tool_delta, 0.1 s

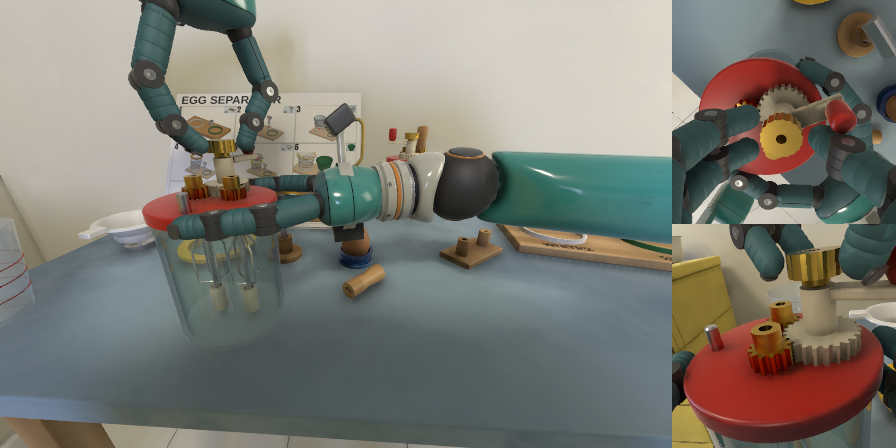R -106 73 219, -99 7 -11, -11 10 99, 105, tips 0 -63 146, 12 60 147, -12 57 147. L -110 9 243, -1 100 -2, 73 2 69, 30, tips 0 24 145, 12 -23 147, -12 -23 147. Base. Head -6 22. Camera 198, 0 38 93, 100 0 0

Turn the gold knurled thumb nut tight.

R500500500500500500485t500516502i500491501m500489501 L500499500499498441500t500500500i500501500m500500500
